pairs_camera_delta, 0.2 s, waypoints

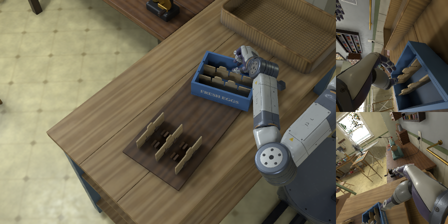R 399 -503 1396, -79 57 22, -37 -74 56, 96, tips 15 -12 123, 21 106 124, 4 106 125, -13 107 122, -28 104 102. L 250 -167 1481, -50 20 84, -37 83 -42, 21, tips 14 -29 125, 23 -64 125, 6 -66 125, -10 -42 58, -21 -39 54. Base. Camera 1281, -5 -55 -83

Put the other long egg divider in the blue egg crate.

R: position x=+0 y=+0 z=+0 | L: position x=-18 y=+24 z=-21 rotation rx=-0.1 ry=-3.0 rz=-6.6 grip=+10 thumb thumb_x=+0 thumb_y=+5 thumb_z=+0 index index_x=+0 index_y=-7 index_z=+0 middle middle_x=+0 middle_y=-5 middle_z=+0 ring ring_x=+0 ring_y=+1 ring_z=+5 little little_x=+1 little_y=+0 little_z=+4 | base forward=+0 left=+0 turn_left=+0.0
